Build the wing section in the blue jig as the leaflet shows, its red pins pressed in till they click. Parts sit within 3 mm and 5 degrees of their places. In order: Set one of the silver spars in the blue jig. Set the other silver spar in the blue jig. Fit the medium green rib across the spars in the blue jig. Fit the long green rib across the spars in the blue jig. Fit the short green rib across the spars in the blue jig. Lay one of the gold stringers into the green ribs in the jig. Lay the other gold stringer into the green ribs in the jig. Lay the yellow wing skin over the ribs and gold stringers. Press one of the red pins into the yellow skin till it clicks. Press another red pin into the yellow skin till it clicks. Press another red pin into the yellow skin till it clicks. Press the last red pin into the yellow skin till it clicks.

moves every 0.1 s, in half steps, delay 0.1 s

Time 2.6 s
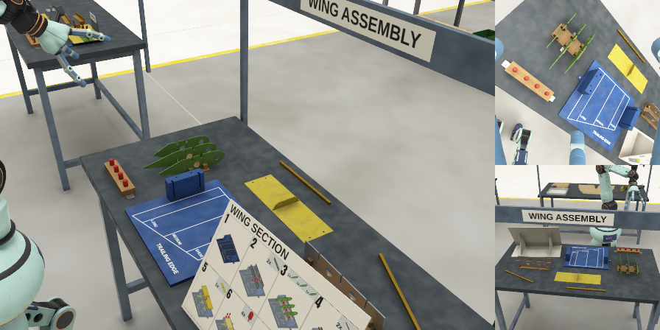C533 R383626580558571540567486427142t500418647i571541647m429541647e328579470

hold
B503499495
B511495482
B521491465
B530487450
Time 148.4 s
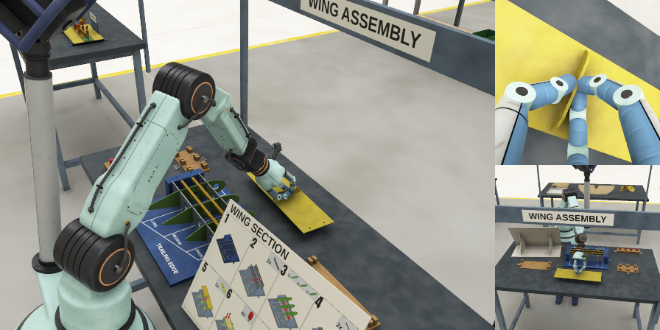C533 R526714549556576532548501412000t500490646i505504646m494504646e461602479

R399438461502496502500
R385458458
R381474456500498502500
R377488454500498502500
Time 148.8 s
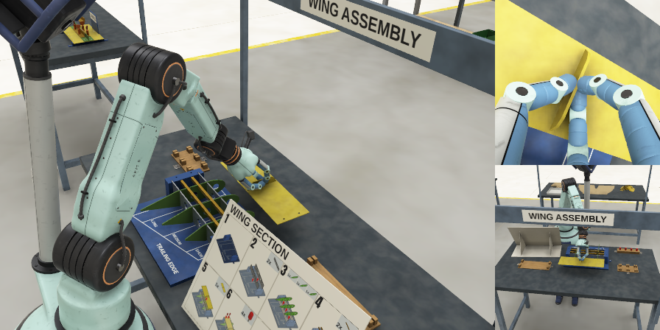C533 R505704542555576534550503413000t500490646i505504646m494504646e451592470

R375496454500496502500
R379502454
R385506458500498502500
R409508465
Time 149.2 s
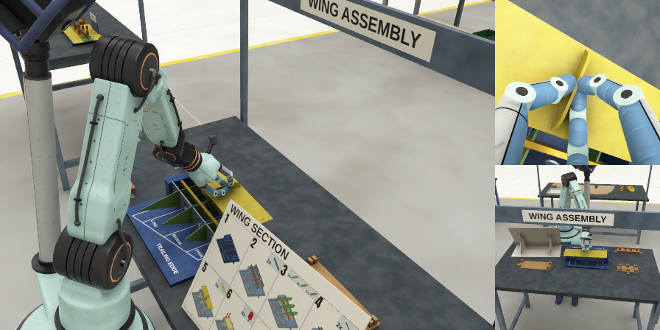C533 R476704531554576536552504414000t500490646i505504646m494504646e438584460

R438508475500498500500
R468506488
R490502496500500502500
hold
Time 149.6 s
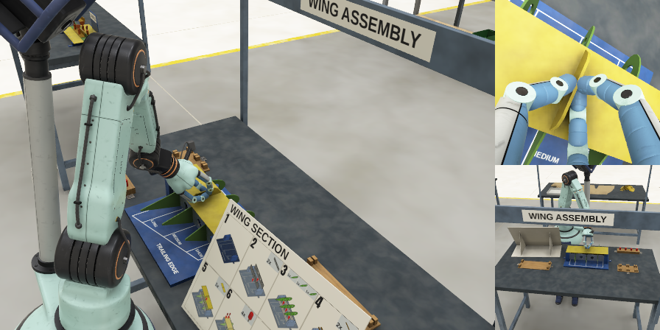C533 R468705528554576536552504415000t500490646i505504646m494504646e436583459

R500500500
hold
R500504502498500498500
R502508502496502498500
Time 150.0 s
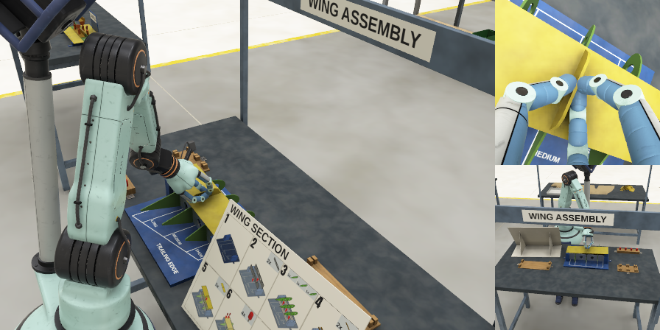C533 R468705528553576536552504415000t500490646i505504646m494504646e436583459

R502510502496502498500
R502510500498502496500
R500508498
R498508500
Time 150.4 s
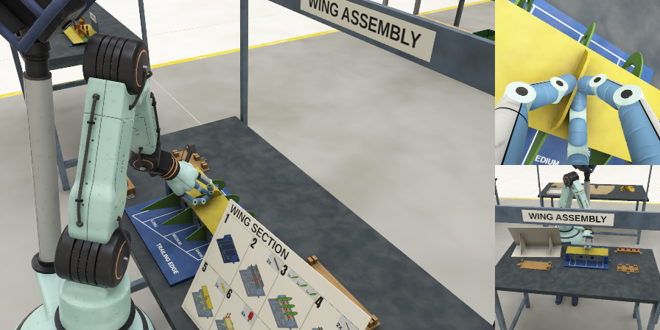C533 R468707528556576533551501414000t500490646i505504646m494504646e436584463

R500504500
hold
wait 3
R500498498500498500500
R500500498
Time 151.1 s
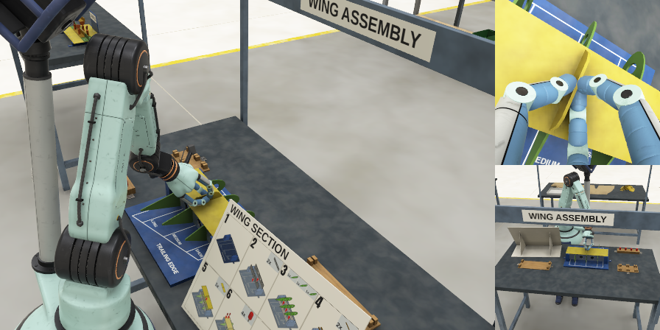C533 R468708528556576534551501414000t500490646i505504646m494504646e436585464

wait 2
Rt500513493i485491489m515491489
Rt500504498i495497497m505497497
R500498500t500499500i501500500m499500500
R500494500t500497500i503501500m497501500
R500480500t500495500i504502500m496502500
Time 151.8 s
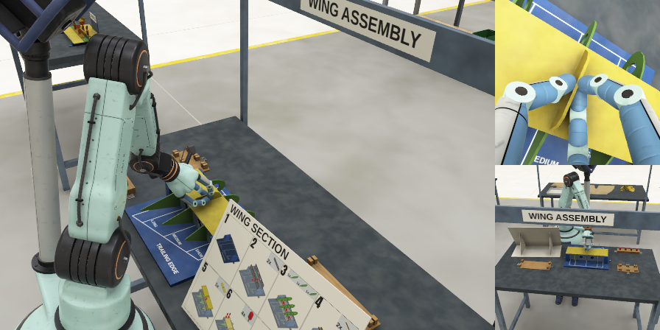C533 R468708528555576534552501414003t500488647i506505646m493505646e436584463

R496466502t500487500i513507500m489506500
R484456508506494502500t500489500m488506500
R470454516514486506500t500494500i509505500m491505500
R448468531518474518500m496502501
